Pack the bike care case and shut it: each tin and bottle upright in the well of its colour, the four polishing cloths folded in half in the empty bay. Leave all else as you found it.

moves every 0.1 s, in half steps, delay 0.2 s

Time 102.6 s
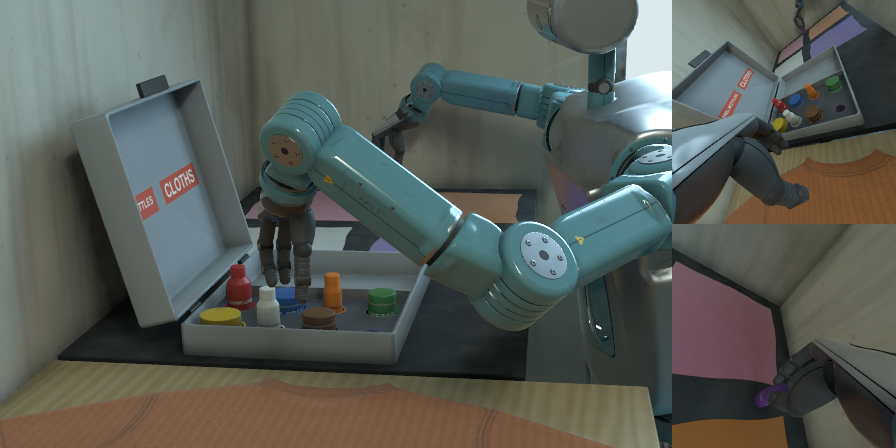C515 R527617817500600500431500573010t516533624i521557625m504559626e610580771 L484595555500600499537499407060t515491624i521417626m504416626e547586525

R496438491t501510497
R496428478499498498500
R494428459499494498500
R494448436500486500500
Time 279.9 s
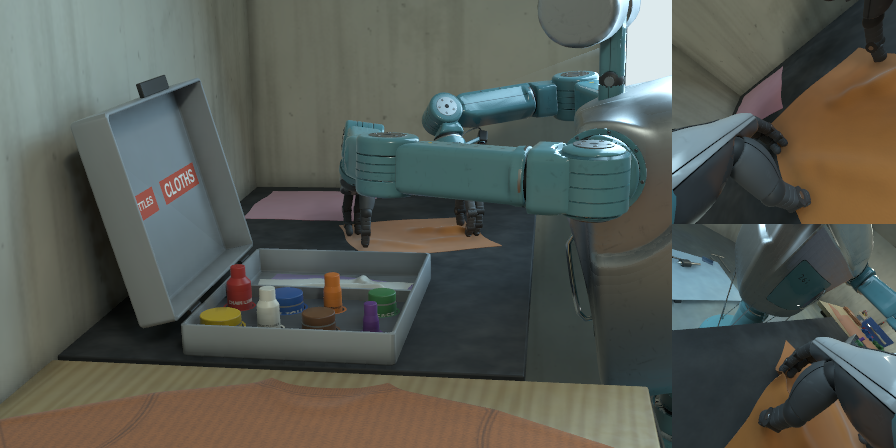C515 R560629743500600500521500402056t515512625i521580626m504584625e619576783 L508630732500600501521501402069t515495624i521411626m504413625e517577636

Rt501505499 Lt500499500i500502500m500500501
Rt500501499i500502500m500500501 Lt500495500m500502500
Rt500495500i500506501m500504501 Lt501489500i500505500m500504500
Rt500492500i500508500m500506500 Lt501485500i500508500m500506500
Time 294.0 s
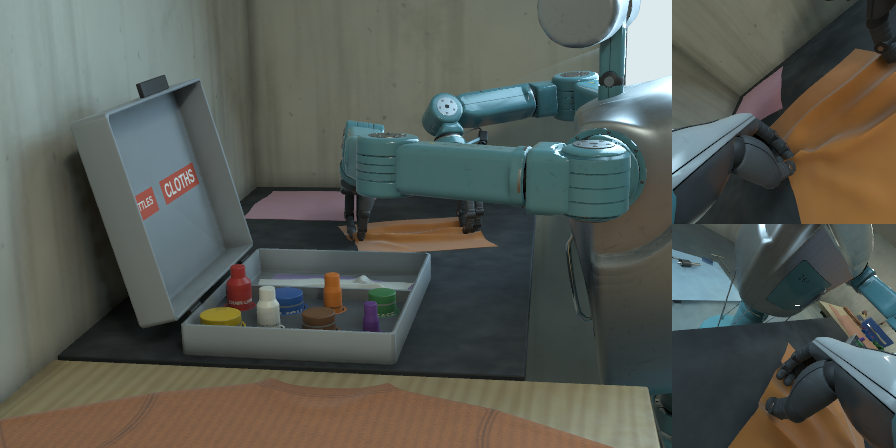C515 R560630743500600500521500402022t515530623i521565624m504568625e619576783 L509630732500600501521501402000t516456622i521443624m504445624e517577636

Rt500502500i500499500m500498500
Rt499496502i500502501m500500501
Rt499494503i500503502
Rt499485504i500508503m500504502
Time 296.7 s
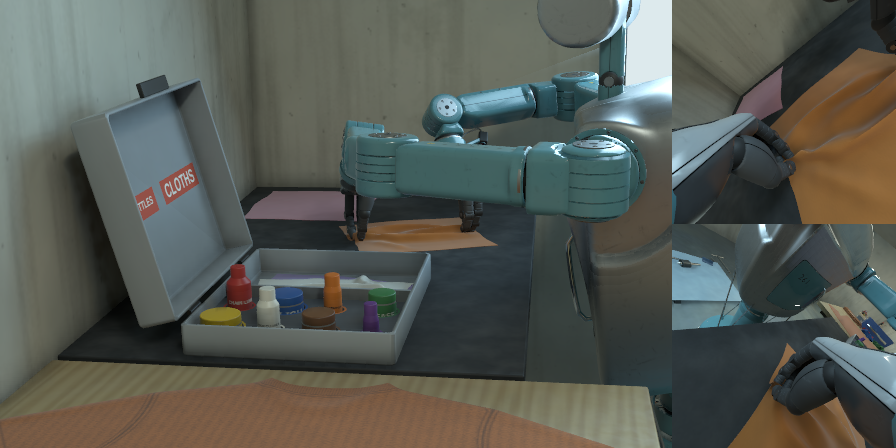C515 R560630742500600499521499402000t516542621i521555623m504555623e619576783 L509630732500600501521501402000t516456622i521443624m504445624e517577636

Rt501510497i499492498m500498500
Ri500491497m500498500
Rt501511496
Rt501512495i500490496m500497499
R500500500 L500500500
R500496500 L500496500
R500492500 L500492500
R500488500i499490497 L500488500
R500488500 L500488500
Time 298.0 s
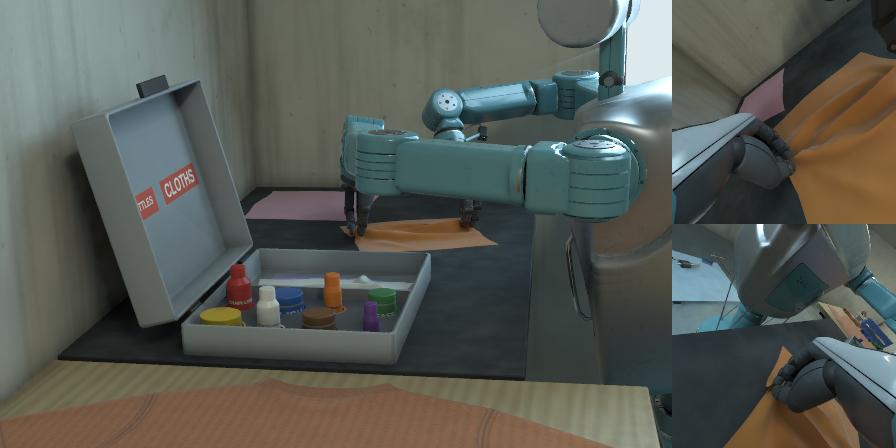C515 R560627742500600499521499402000t515542622i520554624m504553623e619576783 L509627732500600501521501402000t516456622i521443624m504445624e517576636

hold
R500498500 L500496500
R500492500 L500490500
R500482500i500489496 L500482500
R500476500 L500476500
R498472501 L500472500
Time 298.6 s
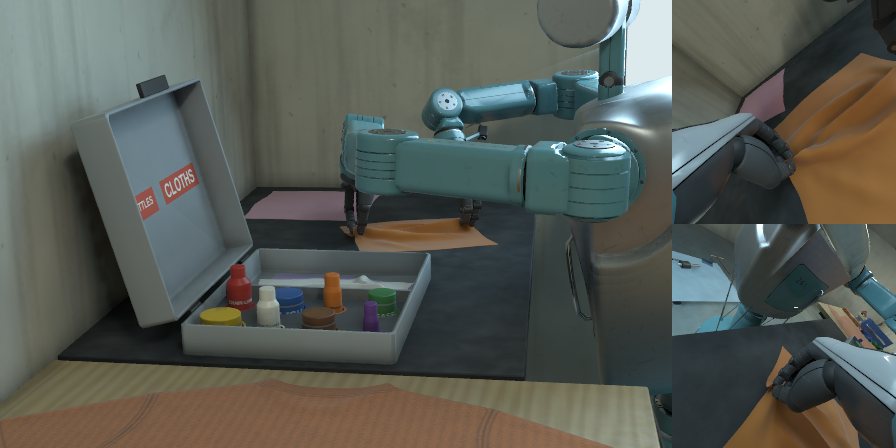C515 R560626742500600499521499402000t515543622i520554624m504553623e619575783 L509626732500600500521500402000t516456622i521443624m504445623e517575636

R497466499m501497499 L500466500
R497460499 L500460500
R497456497 L500454500
R498450494502502499500e497476497 L499452498498502501500
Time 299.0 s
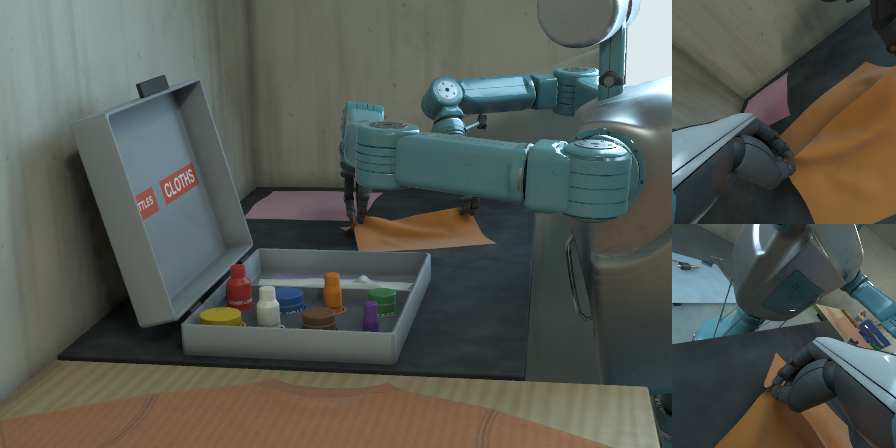C515 R559619742500600499521499402000t516542622i522554625m504553624e618573783 L509619732500600501521501402000t516456622i521443624m504445623e518572636

R497448493e497476497 L497448497
R497448493500502500500e494476496 L496446495500502500500
R494448491 L494446496
R491448488500504500500 L491448493500504500500
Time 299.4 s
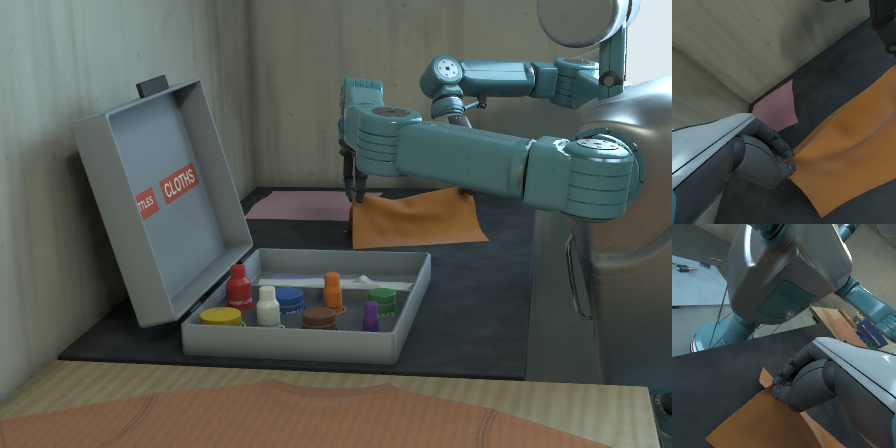C515 R559609741500600500520500402000t516542622i522554625m505553624e617568782 L508609732499600500520500402000t516456622i521443624m504445623e518567636

R488452481500506500500 L487454488
R482462471500508500500 L480464482499506498500e500478489
R476474462500512500500 L477472479500510500500e497486486
R472482457500516500500 L472482479500510500500
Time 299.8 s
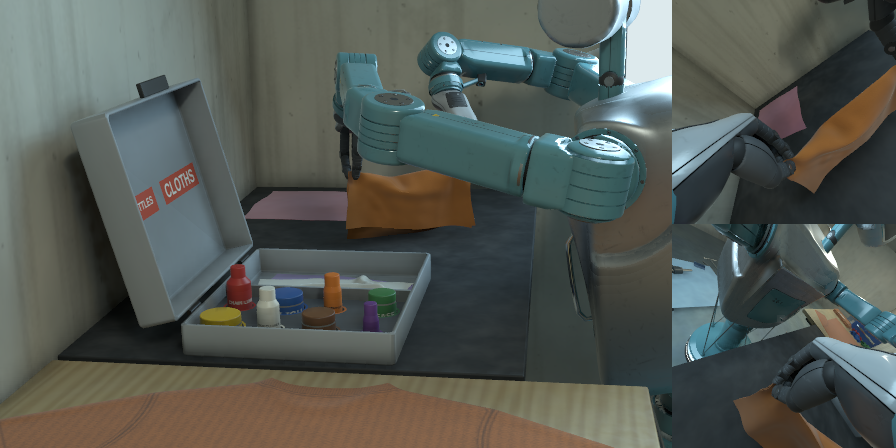C515 R557598738500600500517500401000t516542622i522554625m505553624e614564780 L506598730500600500517500402000t516456622i521443624m504445623e519562635

R472488457500516500500t501514495 L471490477500510500500
R470492456498514501500 L471492475500510500500
R471492454498514501500m500496499e476486488 L470492473500510500500
R471492455500516500500e475484486 L471492475500510500500
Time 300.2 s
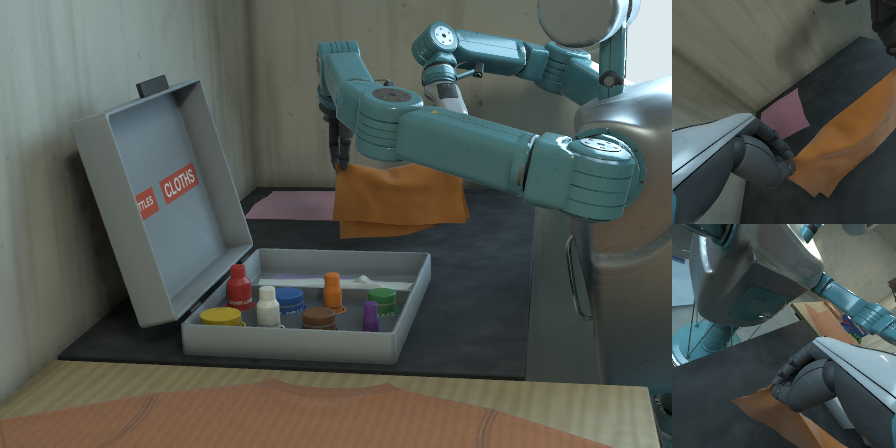C515 R551594729500600500506500400000t516543622i522554625m505553624e609561778 L500594725500600500510500400000t516456622i521443624m504445623e517562633

R471492455500516500500i498488495e477482486 L471492475500510500500
R471492455500516500500t501514494 L471490475500510500500
R471494455500516500500i499488495 L470496473500510500500
R471496455499514503500m500496498 L472496473500510500500
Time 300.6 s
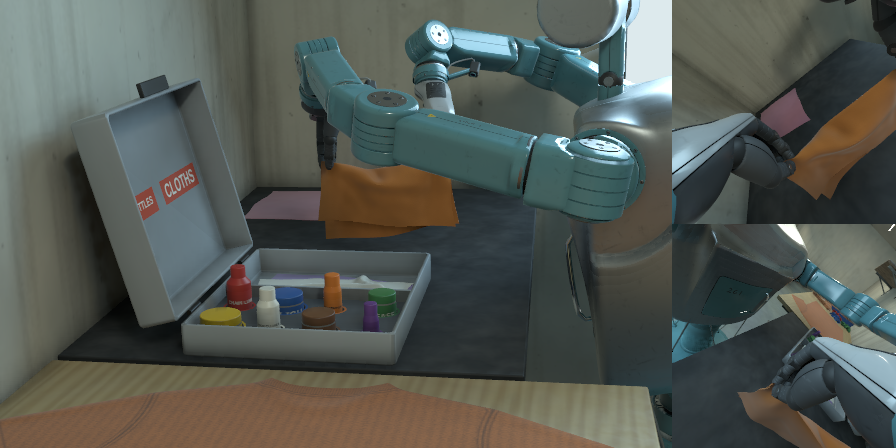C515 R545593719501600500494500400000t515543623i521554625m505552624e603558775 L494592719500600500502500400000t516456622i521443624m504445623e516563631

R473496453499512503500 L474496472498508501500
R474498452500510500500 L473498470498506501500
R473502453500510500500e471484477 L473500470500506500500
R473502455500508500500 L475502469500506500500
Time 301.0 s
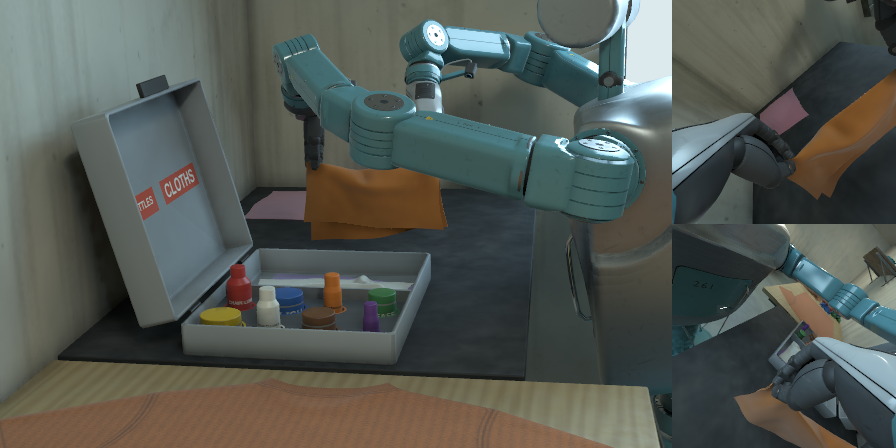C515 R539592709500600500484500401000t516543623i522554625m505552624e597556771 L488592713500600500495500400000t516456622i521443624m504445623e515563629

R473502455500508500500 L477504468500506500500
R475504458498510501500 L477504470500506500500
R478504461498508501500 L479502474
R482500466500506500500 L482500477499504498500
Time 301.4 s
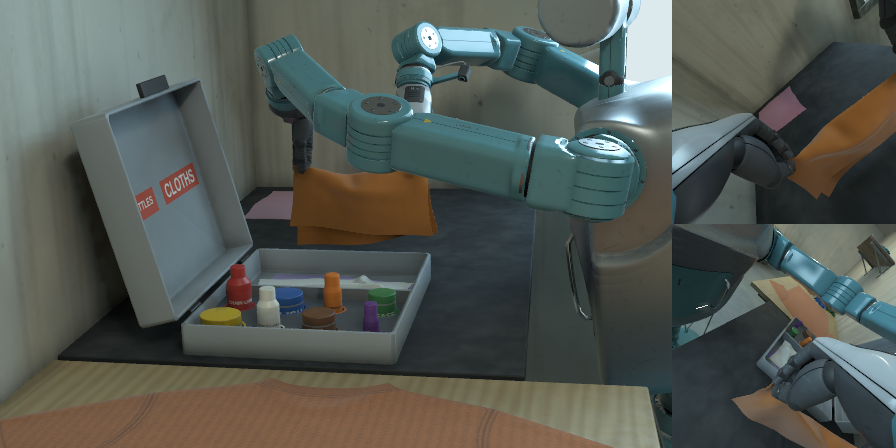C515 R533592699501600500478500402000t516543623i522554625m504552624e590553765 L482592706500600500491500400000t516456622i521443624m504445623e514564625

R484500470501506502500 L486500480500504500500
R485502478501506502500e490490487 L487502484500504500500
R489502483e490490487 L490502487
R493500488500502500500 L494500491
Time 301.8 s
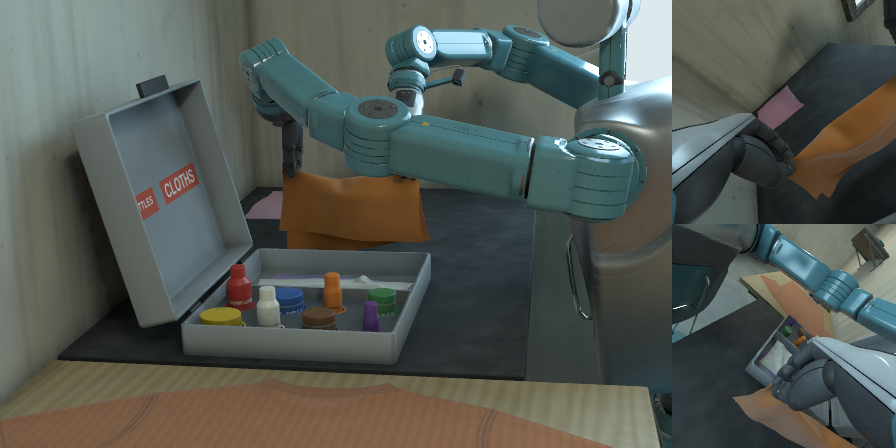C515 R529593692500600500473500404000t516543623i522554625m504552624e586552761 L479592702500600500488500401000t516456622i521443624m504445623e513565624

R498500494
hold
R500500500
hold
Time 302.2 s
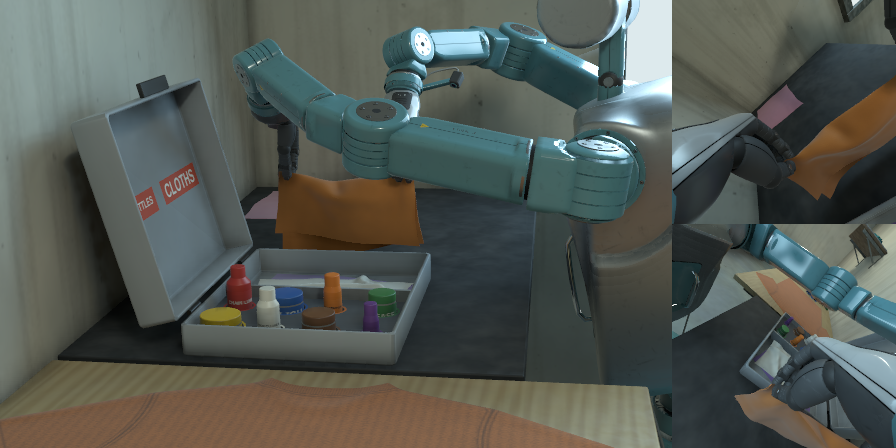C515 R528593690500600500472500404000t516543623i522554625m504552624e585551760 L478592700500600500487500401000t516456622i521443624m504445623e513565623

hold
hold
hold
L500500500500502500500
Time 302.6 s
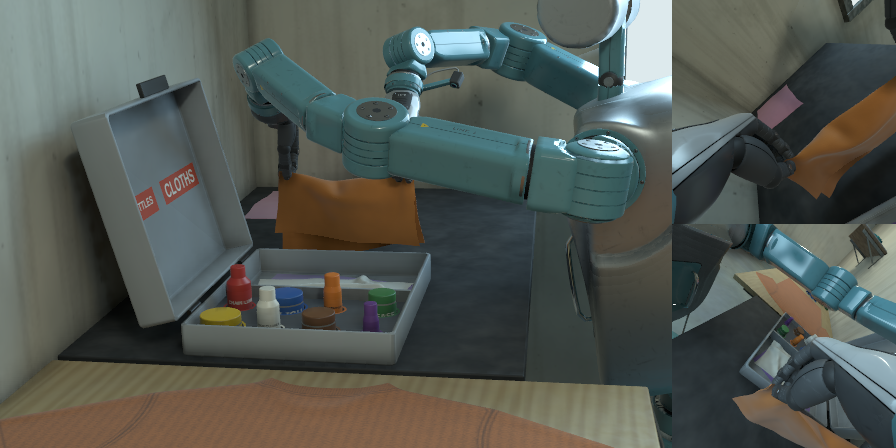C515 R528593690500600500472500404000t516543623i522554625m504552624e585551760 L478592700500600500487500401000t516456622i521443624m504445623e513565623

hold
hold
hold
hold
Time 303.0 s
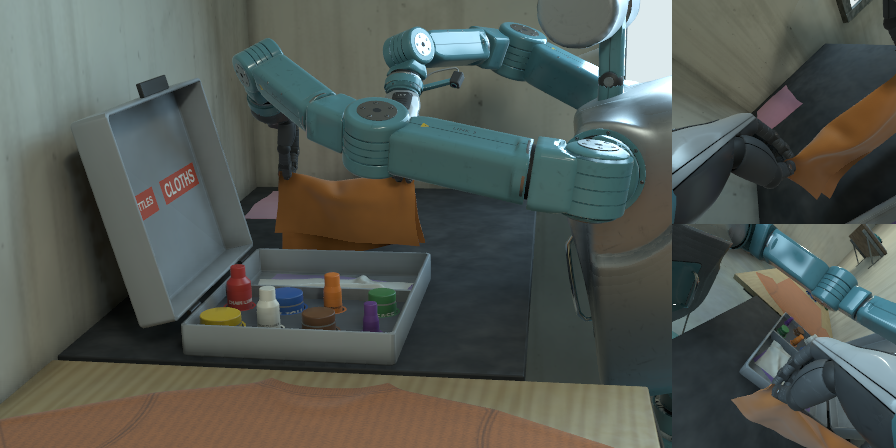C515 R528593690500600500472500404000t516543623i522554625m504552624e585551760 L478592700500600500486500401000t516456622i521443624m504445623e513565624

hold
R499494492 L497496493
R498488484 L496490484
R494484474 L494484474
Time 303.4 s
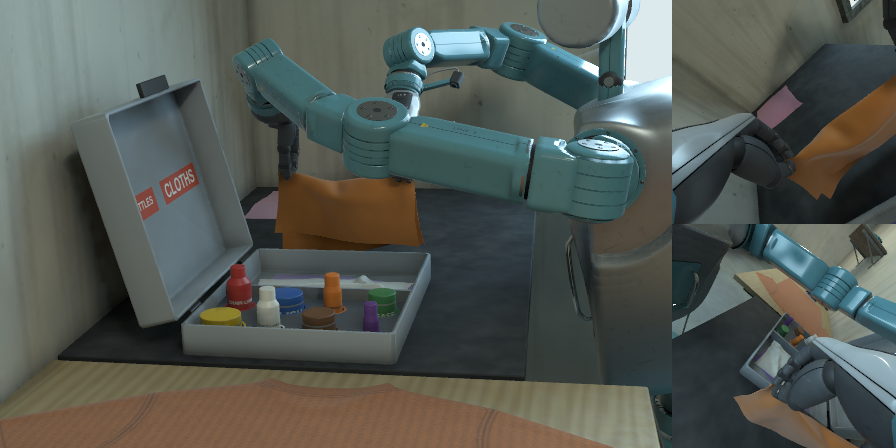C515 R528593690500600500472500404000t516543623i522554625m504552624e585551760 L478592700500600500486500401000t516456622i521443624m504445623e513565623

R493480471 L493480471e497486475
R491476462 L492478464
R491474456498502501500 L491476456
R490478452 L490480452
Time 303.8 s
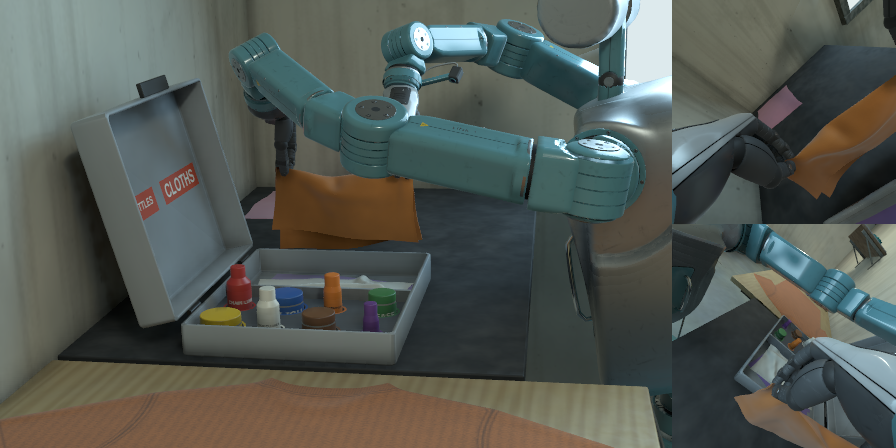C515 R526589684500600500472500404000t516543623i522554625m504552624e582548755 L476589695500600500486500401000t516456622i521443624m504445623e512563618

R489484451e481484464 L489484451
R488492449e479484459 L488490449
R489496446e477492460 L489496446
R487500447e477496460 L487500447
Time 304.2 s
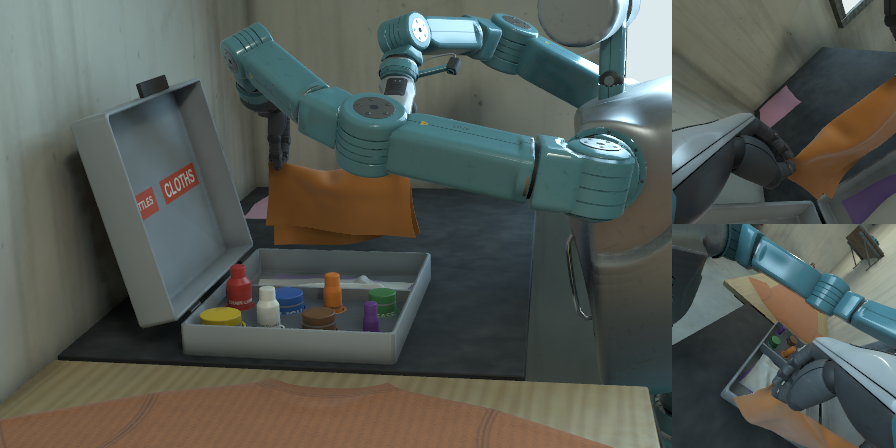C515 R524584674500600500471500404000t516543623i522554625m504552624e578545747 L474585684500600500486500401000t516456622i521443624m504445623e510562610

R489498446e480490456 L487498447
R489498446 L489500446
R487500447 L489502446
R487500447 L487500447
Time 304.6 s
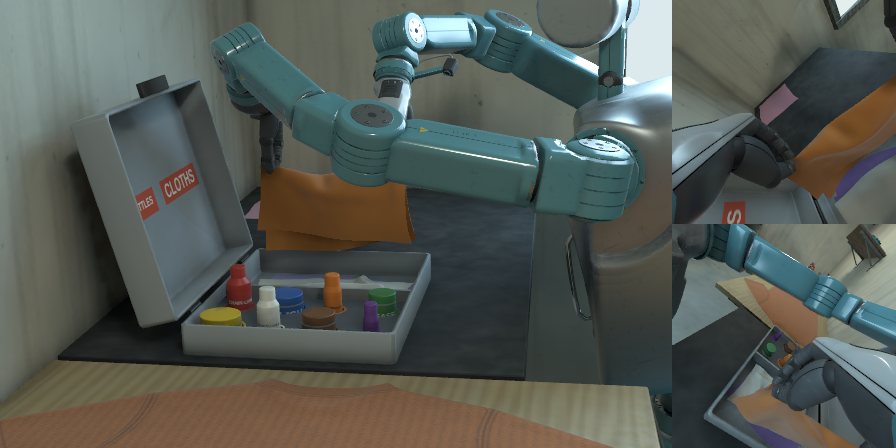C515 R522584662500600500471500404000t516543623i522554625m504552624e573543737 L472584673500600500487500401000t516456622i521443624m504445623e509564600

R490500448 L490498448
R490500448 L490500448e504498462
R487500447 L487502447
R489500446 L487500447
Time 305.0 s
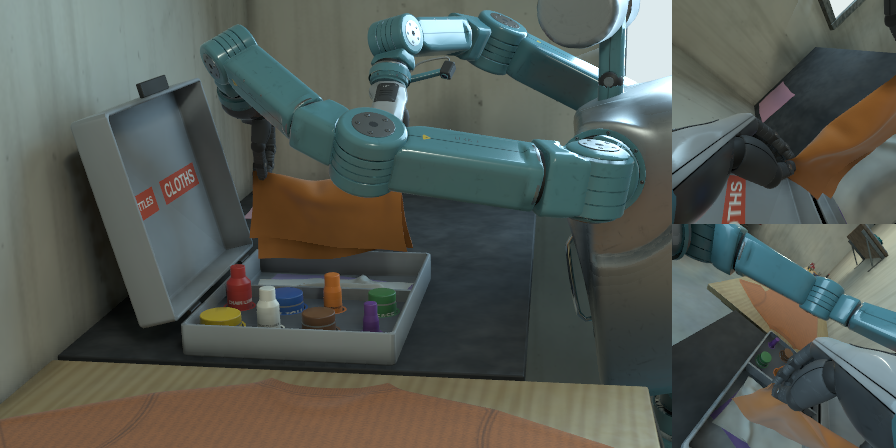C515 R519584651500600500471500404000t516543623i522554625m504552624e569544727 L469584661500600500486500401000t516456622i521443624m504445623e510564592

R489500446e489500446 L489500446
R487500447e493498445 L489500446
R487500447 L489500446
R489500446 L488500449
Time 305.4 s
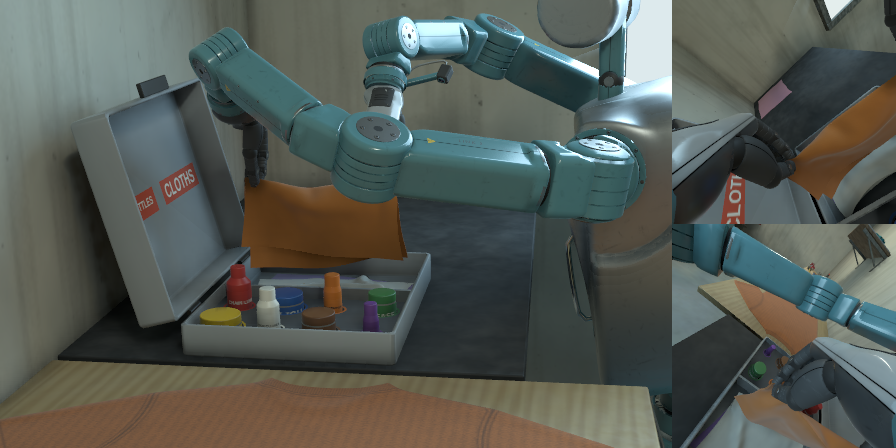C515 R517584639500600500471500404000t516543623i522554625m504552624e567544716 L467585650500600500486500401000t516456622i521443624m504445623e510565585

R490504448 L488504449
R490514454 L490514452498500501500
R492526464 L491526462
R496540484 L496540484
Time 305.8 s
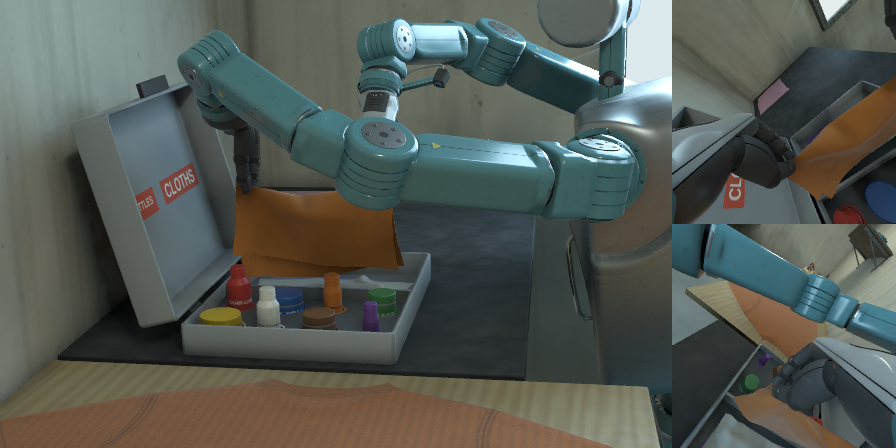C515 R515585628500600500471500404000t516543623i522554625m504552624e565547704 L464585638500600500487500401000t516456622i521443624m504445623e512566579

R500548504 L500548506
R503546525 L505546524
R508540536 L508538536
R510532541 L510532541e497510508
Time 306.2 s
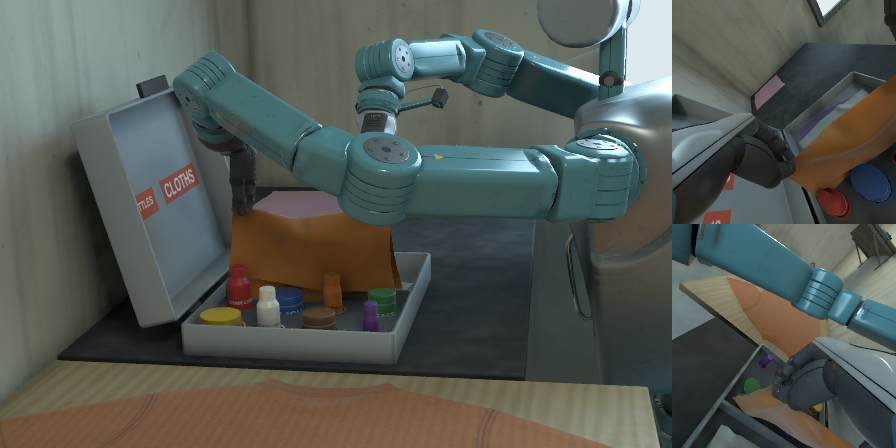C515 R514593626500600500471500404000t516543623i522554625m504552624e564551706 L464594636500600500486500401000t516456622i521443624m504445623e512571577

R509530544e496522553 L510530546e496506512
R510528546e494530554 L510528546
R510528546e499522550 L510528546
R508526542 L510526541
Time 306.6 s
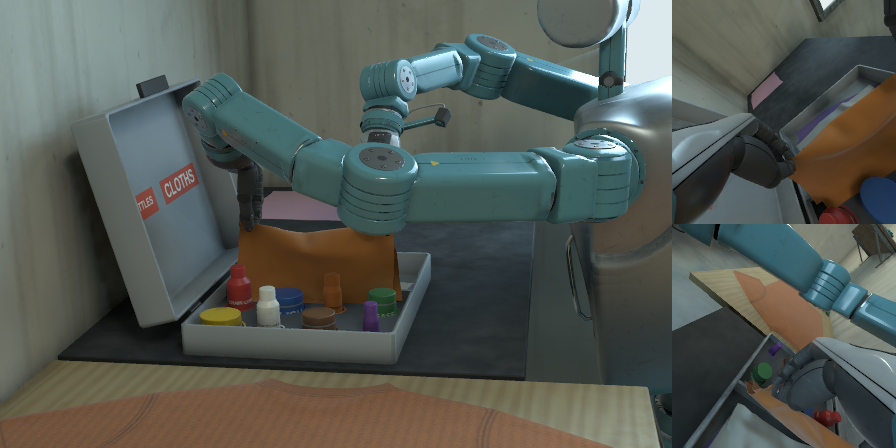C515 R516601634500600499471499404000t516543623i522554625m504552624e563555718 L466601645500600500486500401000t516456622i521443624m504445623e511574579

R509522538 L509522538
R508518531 L506520530
R505514524 L505516524
R503510512 L503508512
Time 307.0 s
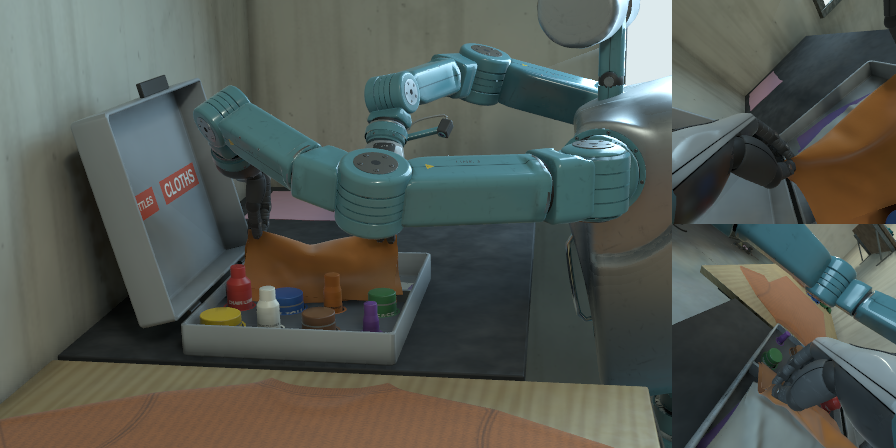C515 R518606643500600499471499404000t516543623i522554625m504552624e564557727 L468606654500600499486499401000t516456622i521443624m504445623e510576583

R501504504 L501502504
hold
hold
hold
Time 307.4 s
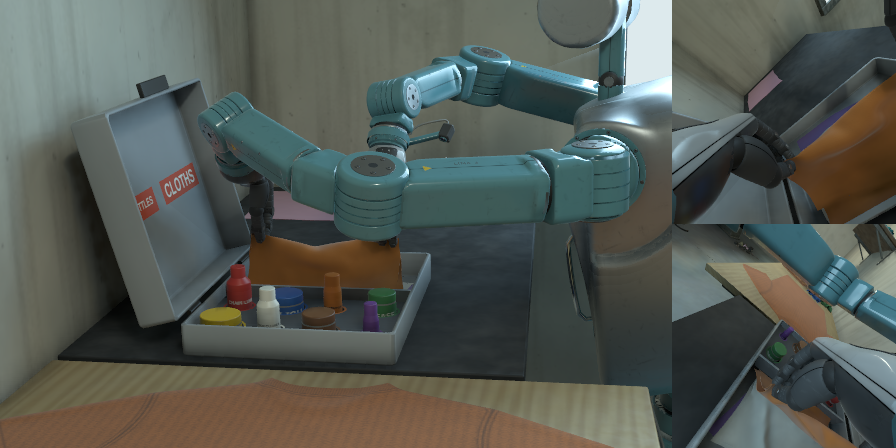C515 R518607646500600499471499404000t516543623i522554625m504552624e564558728 L468608656500600500486500401000t516456622i521443624m504445623e510577584

hold
R500506506 L500506506
R502512516 L503512514
R505518524 L504518522
R506520526500498500500 L507520527502500499500
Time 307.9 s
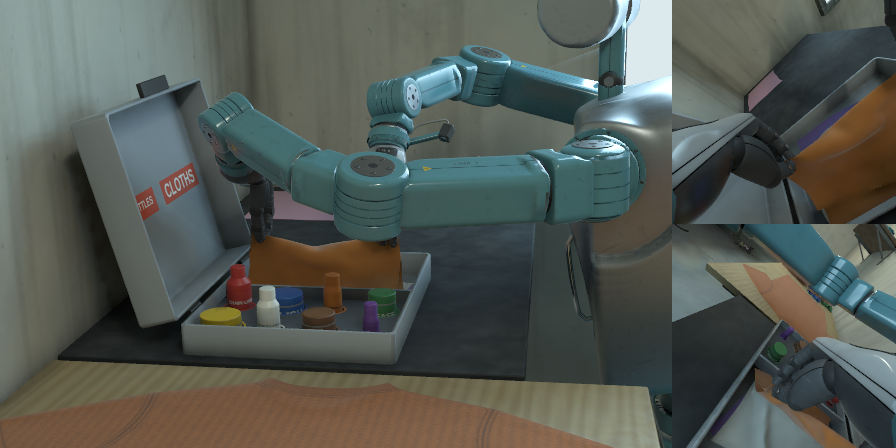C515 R519608646500600500471500404000t516543623i522554625m504552624e564558730 L468608657500600500486500401000t516456622i521443624m504445623e509577585

R507524527 L507524529
R506526530 L507524529
R506528532 L507526529
R507530529502500499500 L507528529
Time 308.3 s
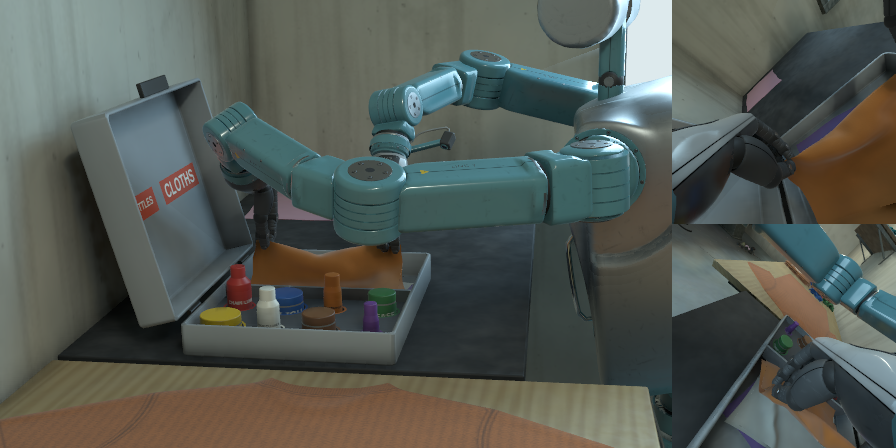C515 R520613652500600499472499404000t516543623i522554625m504552624e565561736 L470613663500600500487500401000t516456622i521443624m504445623e509580588

R507530527 L505530528
R505528524 L506530526e498506516
R504526522 L504528520
R505524517 L504522516
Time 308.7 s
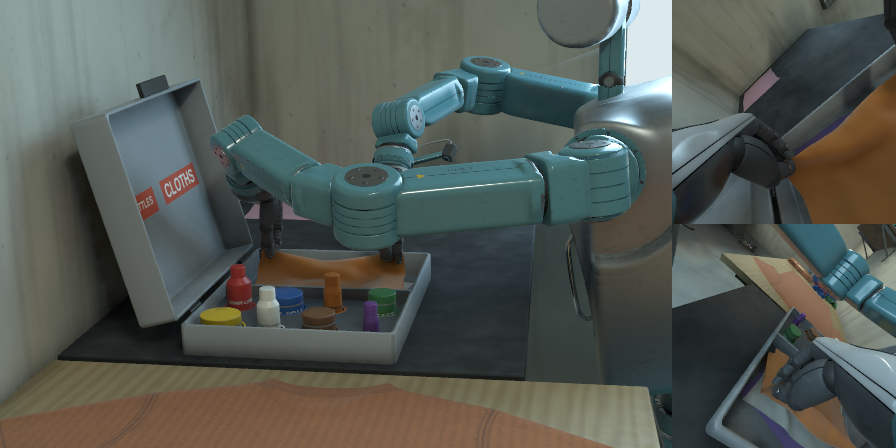C515 R521619659500600500472500404000t516543623i522554625m504552624e567564741 L471619669500600500486500401000t516456622i521443624m504445623e509582591

R503518512 L503518512
R501512508 L501512508
L500506504
L501502502
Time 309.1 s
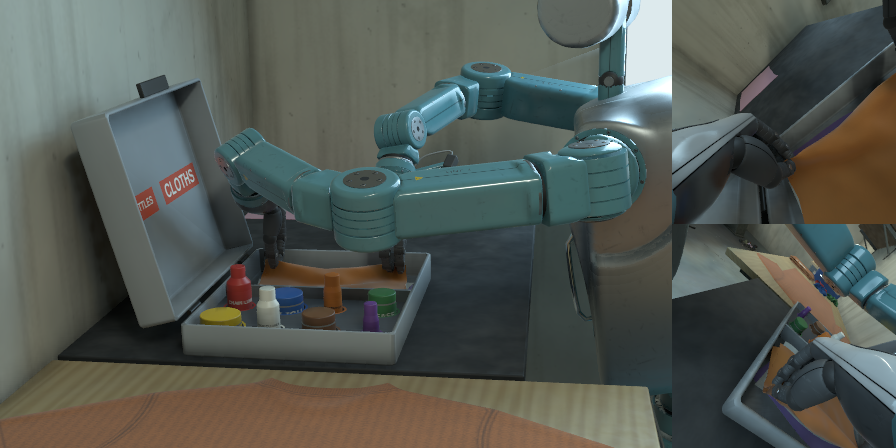C515 R522624662500600500472500404000t516543623i522554625m504552624e568567743 L472624672500600500486500401000t516456622i521443624m504445623e509583593

hold
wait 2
Rt501508497i499494497m500500499 Lt500498499i500504498m500498500
Rt500495500i499504499m500507500 Lt499508501i500497500m500493501
Rt499486502i499511501m500512501 Lt499515503i500492501m500490502
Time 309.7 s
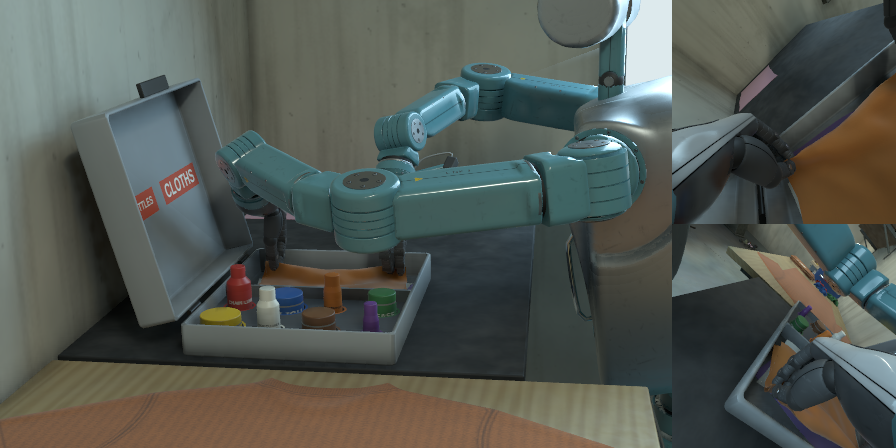C515 R522624662500600500472500404000t516543623i522554625m504553624e568567743 L472624673500600500486501401000t516456622i521443624m504445623e509584593

Rt500484502i500511501m500512501 Lt499516503i500491502
Rm500507501 Lt500510502i500494501
Rt500495500i500503500
Rt500499500 Lm500498500
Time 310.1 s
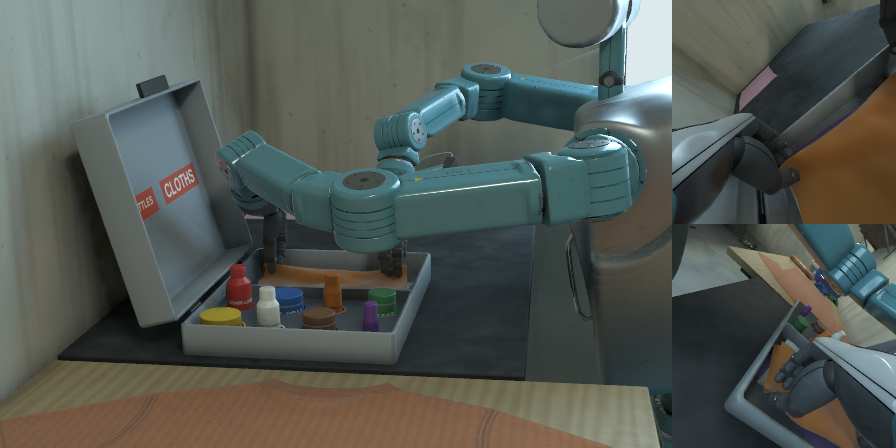C515 R522624662500600500472500404021t515529624i521565626m504565625e568567743 L472624673500600500486500401021t515471624i521435626m504436625e509584593

hold
Lt500499500
Lt500499500
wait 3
R500492500 L500492500m500499501
R500484500 L500484500
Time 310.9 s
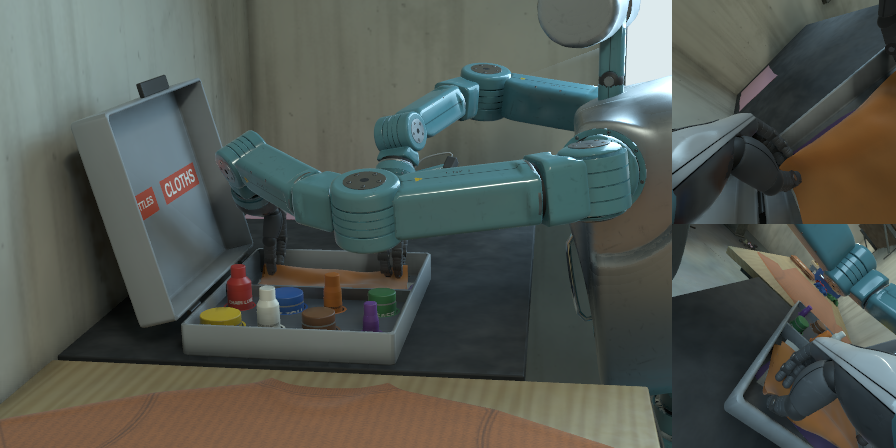C515 R522624662500600500472500404023t515528624i521566625m504565625e568567743 L472624673500600501486501401022t515472625i521434625m504435625e509584593

R500474500 L500474500
R501468502 L500468500m500501500
R501462502 L501460502
R501456502 L501456504
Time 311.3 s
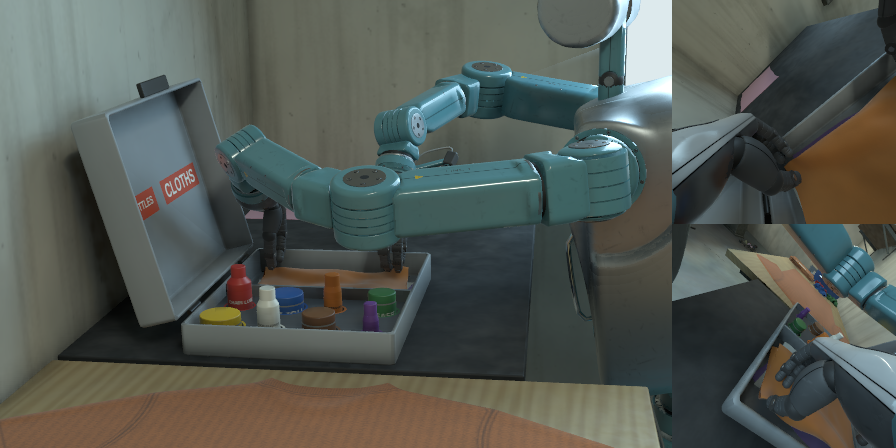C515 R522620662500600500472500404023t515528624i521566625m504565625e568565743 L472620673500600501486501401023t515472625i521434625m504434626e508581594

R502454506e508474503 L500454506498500501500
R501456508e508476503 L501456508
R502460510e509480505 L502458510
R502462510e509484507 L502462510
